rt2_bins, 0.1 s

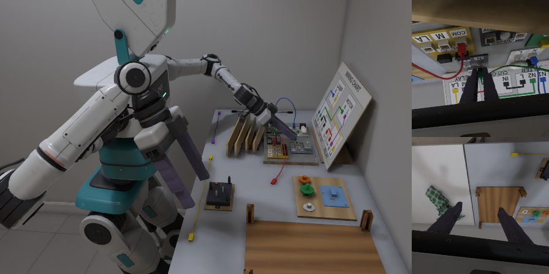R 344 -395 277, 43 -6 -90, 13 99 0, 89. L 585 261 65, 75 3 -66, -4 100 0, 12. Base. Camera 489 -945 699, -18 86 -47, 98 18 -5

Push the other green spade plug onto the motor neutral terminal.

0 128 128 128 128 128 128 78 129 128 128 128 128 128 255 128 128 128
